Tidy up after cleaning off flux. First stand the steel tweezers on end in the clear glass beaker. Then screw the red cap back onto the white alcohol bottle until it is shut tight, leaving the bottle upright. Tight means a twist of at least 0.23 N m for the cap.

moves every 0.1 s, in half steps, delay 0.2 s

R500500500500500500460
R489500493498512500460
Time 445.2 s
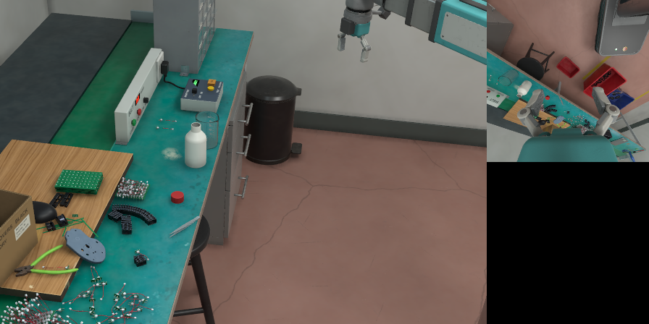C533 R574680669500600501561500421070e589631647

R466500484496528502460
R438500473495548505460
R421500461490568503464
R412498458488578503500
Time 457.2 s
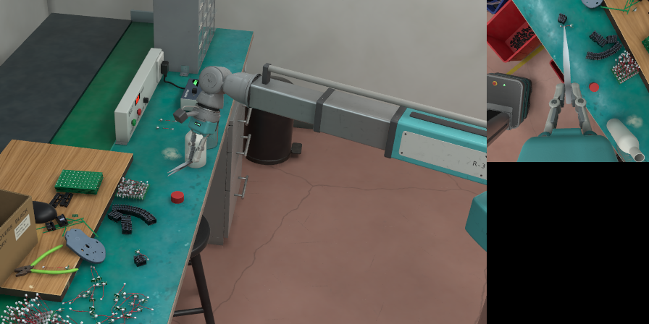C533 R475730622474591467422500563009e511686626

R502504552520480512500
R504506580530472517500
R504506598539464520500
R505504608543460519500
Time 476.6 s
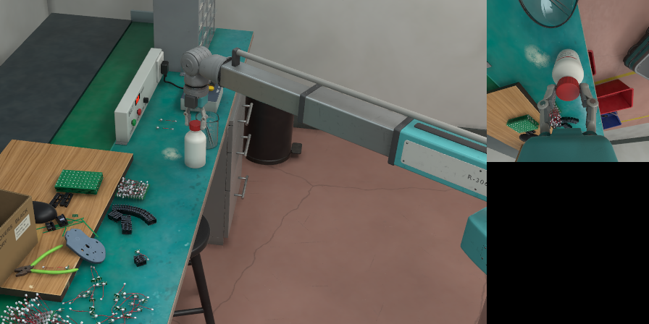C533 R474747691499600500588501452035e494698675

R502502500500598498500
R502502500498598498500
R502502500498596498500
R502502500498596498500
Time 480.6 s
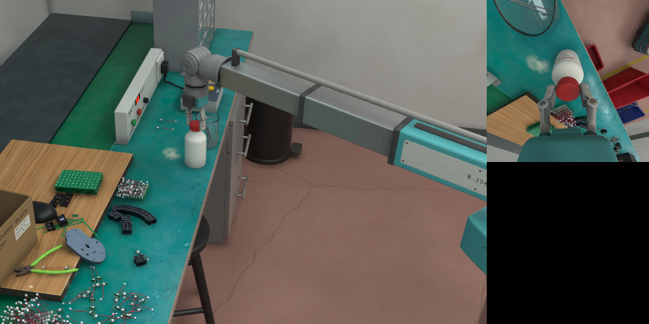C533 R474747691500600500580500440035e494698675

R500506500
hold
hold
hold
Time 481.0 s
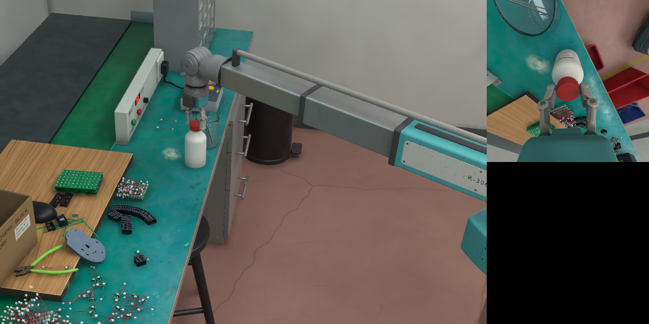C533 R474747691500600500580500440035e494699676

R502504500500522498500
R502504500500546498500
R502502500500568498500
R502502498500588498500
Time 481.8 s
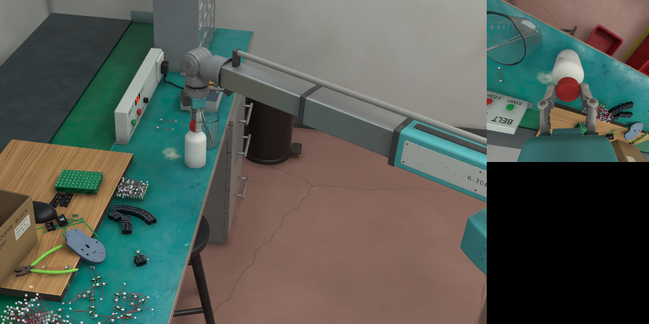C533 R474748691499600501526501403035e494699675

R502502498498598498500
R500502498498598498500
R500502498498598498500
R500502498498598498500
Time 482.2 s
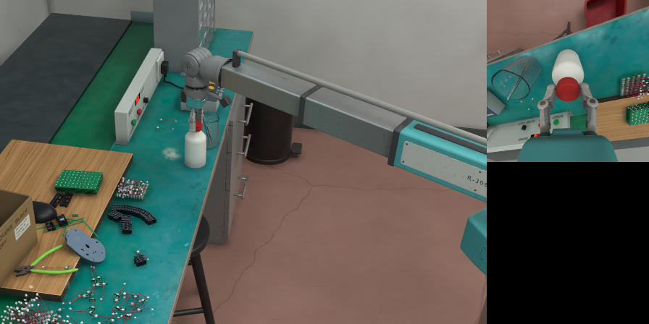C533 R474748691499600501455500411035e495699675

R500502498498596498500
R500500498498598500500
R500500498498598500500
R500500498498594500500
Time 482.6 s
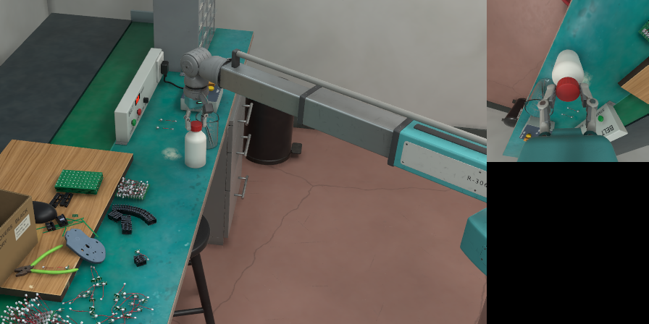C533 R474748691500600501407500464035e494699675

R500500498498572500500
R500500498498550500500
R500500498498530500500
R500500498498518500500
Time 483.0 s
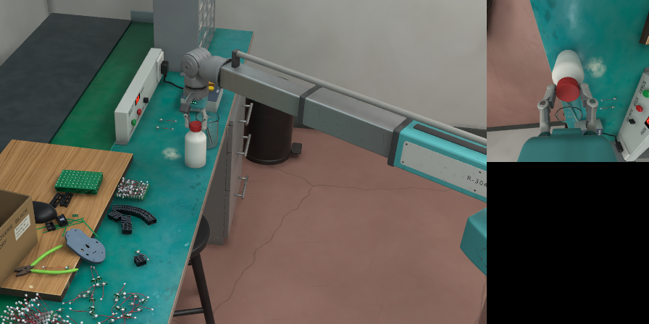C533 R474748691500600501404500527035e494699675

hold
R500500500500504500500
hold
hold
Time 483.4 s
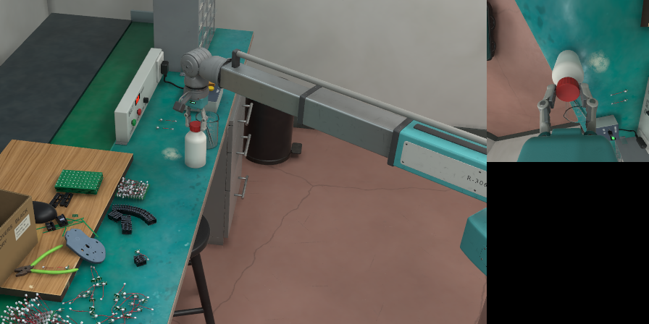C533 R474748691500600500409500542035e494699675

hold
R500502498
R500504498
hold
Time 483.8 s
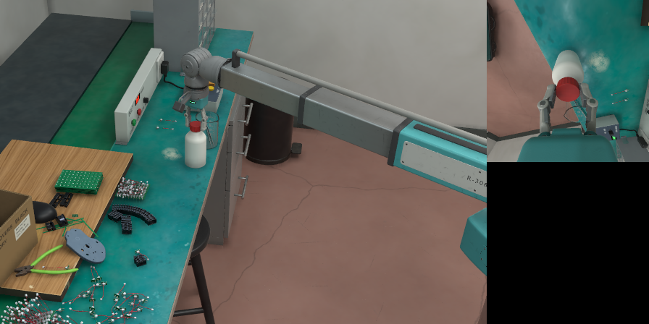C533 R474748691500600500409500543035e494699675

hold
R498504500498500498500
R498504500498504498500
R498504500500522500500
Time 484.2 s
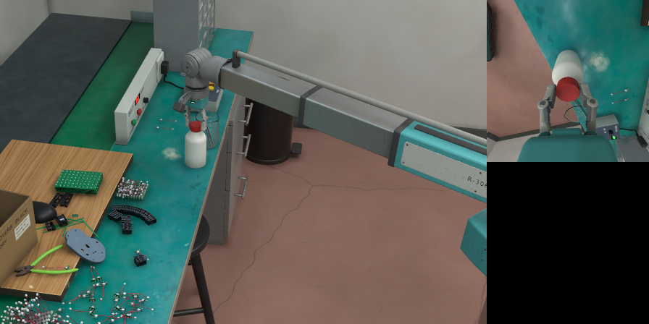C533 R474748691499600501410499543035e494700675

R500504500500542500500
R500504500500552500500
R500504500500554498500
R500502500498548498500
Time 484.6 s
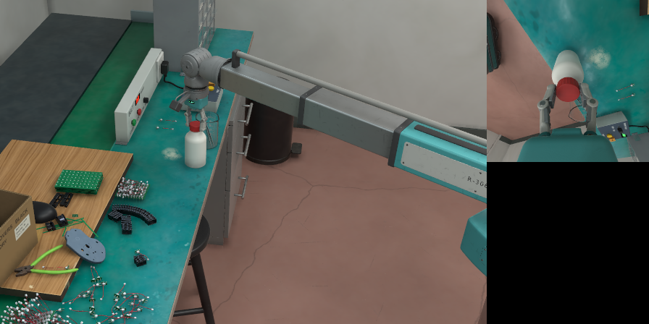C533 R474748691499600500417499556035e494700675

R498502500498536498500
R498502500500524498500
R498502500500514498500
hold
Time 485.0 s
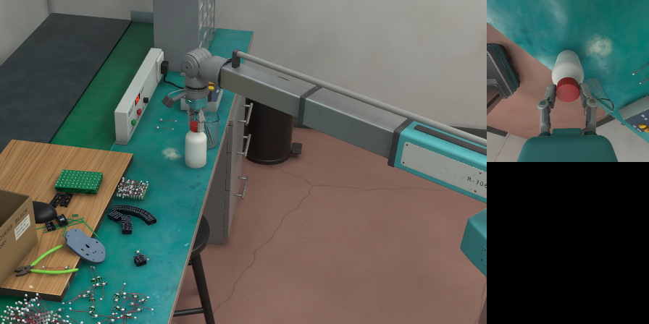C533 R474748691500600500440500580035e494700675

hold
hold
R498504500
hold
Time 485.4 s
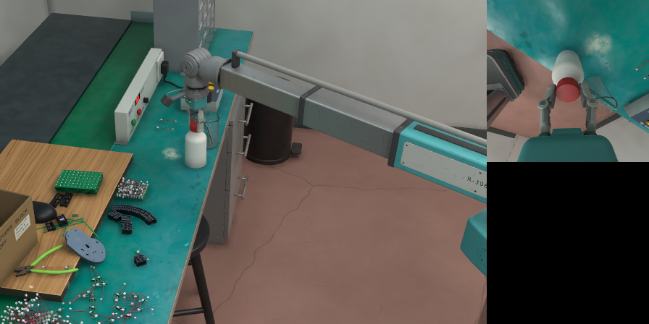C533 R474748691500600501445499583035e494700675

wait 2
R498504502
R498504502498504500500
R498504502498512500500
R498504502500518498500
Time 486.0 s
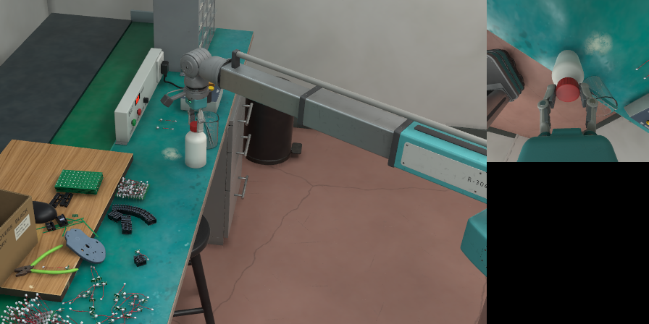C533 R474748691500600501445499583035e494700675

R498504502500520498500
R498504502500520500500
R498504502500516500500
R498504502500510500500
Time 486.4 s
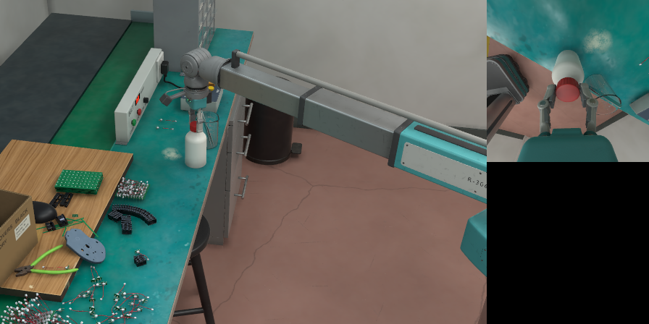C533 R474748691500600500452500588035e494700675

hold
hold
R498504502500504500526
hold
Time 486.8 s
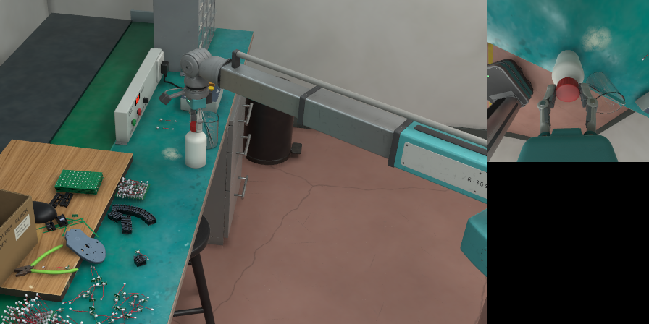C533 R474748691500600500458500591035e494700675

hold
hold
hold
hold
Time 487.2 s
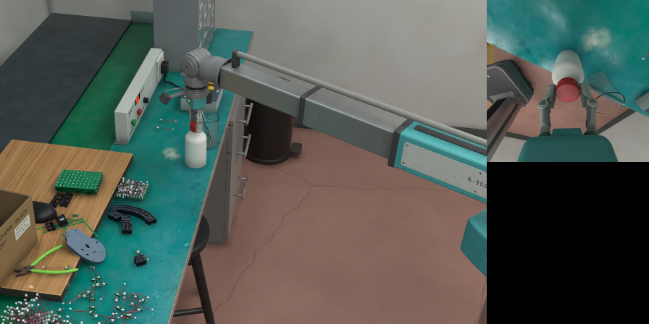C533 R474748691500600500459500591034e494700675

hold
hold
hold
hold
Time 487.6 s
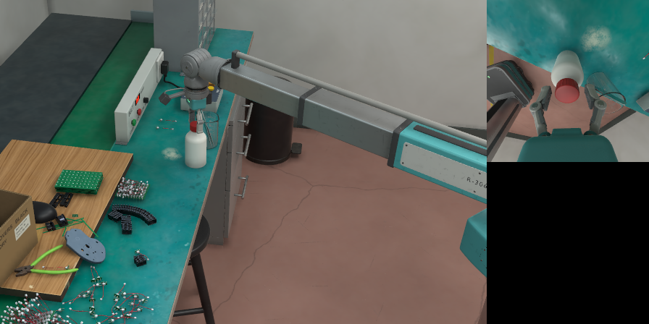C533 R474749691500600500459500591055e494700675

hold
hold
R500496500
R500484500e500484500
R500468500e500468500
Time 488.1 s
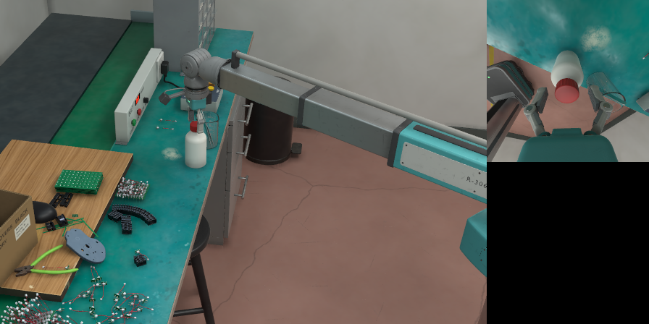C533 R474749692500600500460500591061e494700675

R500452500e500460500
R500444500e500456500
R500442500e500456500
R500444500e500456500
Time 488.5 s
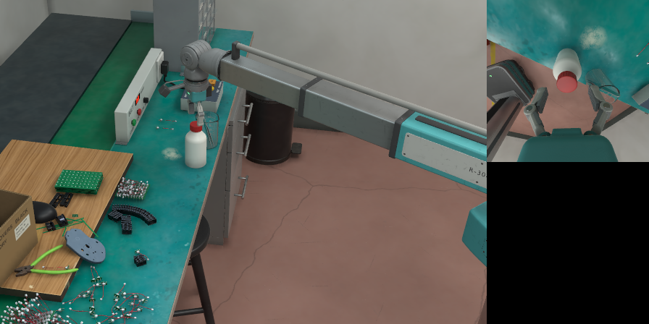C533 R474741692500600500460500591061e494694675

R500444500e500456500
R500454498e500458500
R500470498e500470500
R500488500
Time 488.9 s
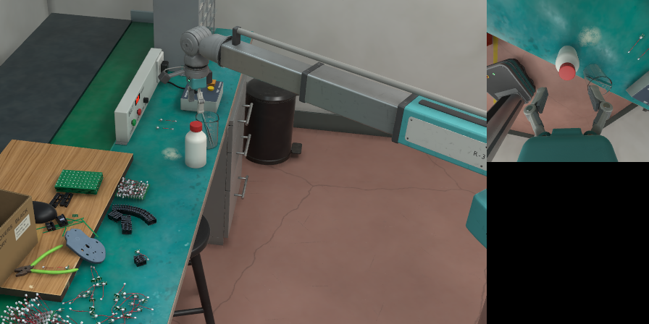C533 R474731692500600500460500591061e494684675

hold
hold
hold
hold
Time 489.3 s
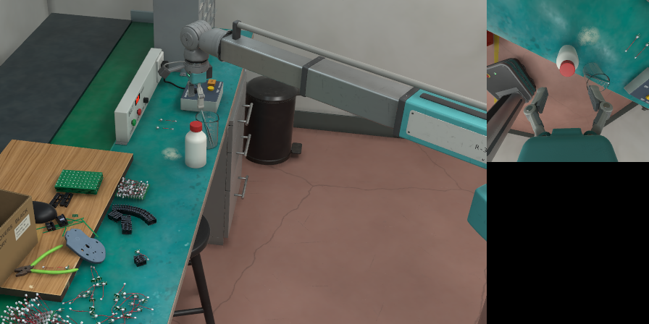C533 R474729691500600500460500591061e494680675

hold
hold
hold
hold
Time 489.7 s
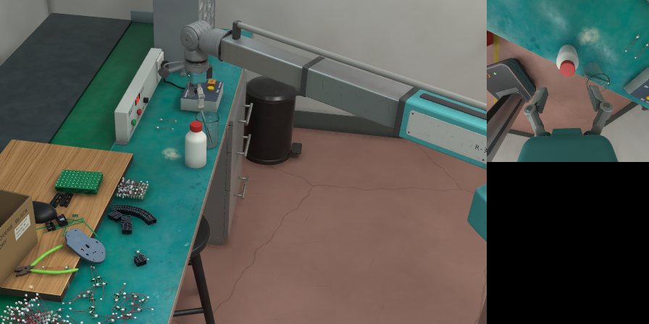C533 R474729691500600500460500591061e494680675

hold
hold
hold
hold
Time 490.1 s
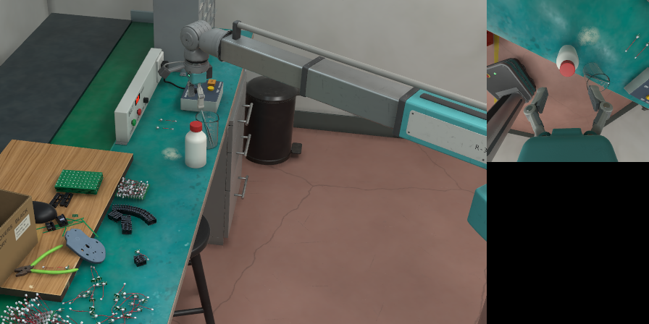C533 R474729691500600500460500591061e494680675

done
